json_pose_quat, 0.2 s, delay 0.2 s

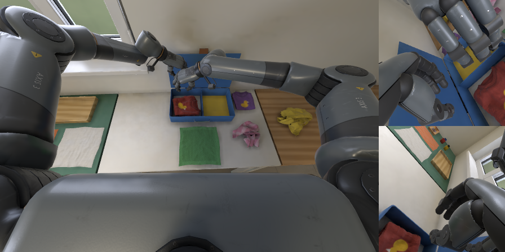R 587 28 277, 24 13 -96, -3 99 13, 29, tips 17 24 123, 26 69 125, 6 70 124, -15 69 120. L 691 61 278, 26 -3 -96, -2 100 -4, 29, tips 17 -24 123, 26 -70 124, 6 -69 124, -15 -70 121. Base. Head 0 63. Camera 113 0 773, 45 0 -89, 0 -100 0
{"right": {"position": [0.587, 0.028, 0.277], "rotation": [0.123, -0.009, 0.990, 0.067], "gripper": 0.029, "thumb": [0.017, 0.024, 0.123], "index": [0.026, 0.069, 0.125], "middle": [0.006, 0.070, 0.124], "ring": [-0.015, 0.069, 0.120]}, "left": {"position": [0.691, 0.061, 0.278], "rotation": [0.133, -0.012, 0.991, -0.017], "gripper": 0.029, "thumb": [0.017, -0.024, 0.123], "index": [0.026, -0.070, 0.124], "middle": [0.006, -0.069, 0.124], "ring": [-0.015, -0.070, 0.121]}, "base": [0.000, 0.000, 0.000], "head": [-0.002, 1.099]}

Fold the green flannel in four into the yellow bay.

{"right": {"position": [0.587, 0.021, 0.276], "rotation": [0.123, -0.001, 0.990, 0.066], "thumb": [0.017, 0.025, 0.123], "ring": [-0.014, 0.069, 0.120]}, "left": {"position": [0.688, 0.091, 0.277], "rotation": [0.133, -0.037, 0.990, -0.014], "index": [0.025, -0.069, 0.124], "middle": [0.006, -0.070, 0.125], "ring": [-0.014, -0.070, 0.121]}, "base": [0.000, 0.000, -0.051]}
